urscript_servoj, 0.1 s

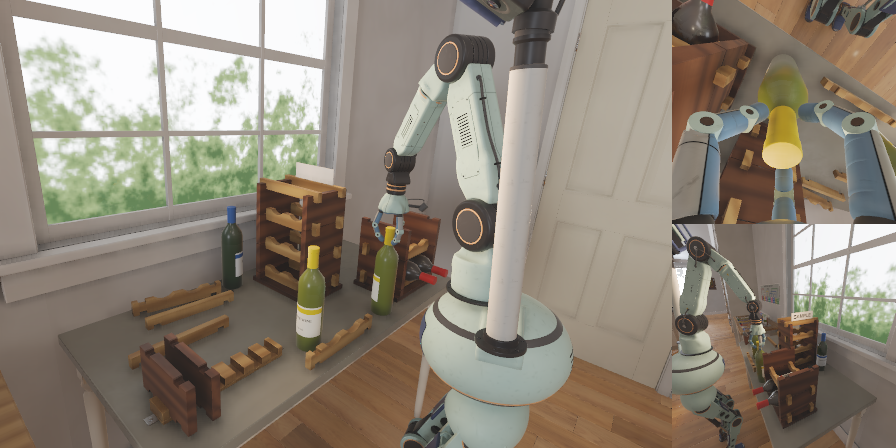R joints 39 11 130 7 34 -120, 270 -223 265, 0 0 -100, 26 97 0, 34, tips 0 -26 146, 21 12 145, -21 12 146. Torso joints 303. Base. Camera -43 894 663, 39 -87 -30, -90 -43 7
servoj([0.6822, 0.1933, 2.2739, 0.1175, 0.6006, -2.0868])
rq_move(195)
set_thumb([0.000, -0.026, 0.146])
set_index([0.021, 0.012, 0.145])
set_middle([-0.021, 0.012, 0.146])
set_torso([0.303])
set_base([0.000, 0.000, 0.0000])

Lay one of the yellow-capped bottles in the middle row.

servoj([0.6824, 0.1910, 2.2750, 0.1173, 0.6000, -2.0864])
rq_move(239)
set_thumb([0.000, -0.009, 0.139])
set_index([0.001, 0.000, 0.135])
set_middle([0.001, 0.000, 0.134])
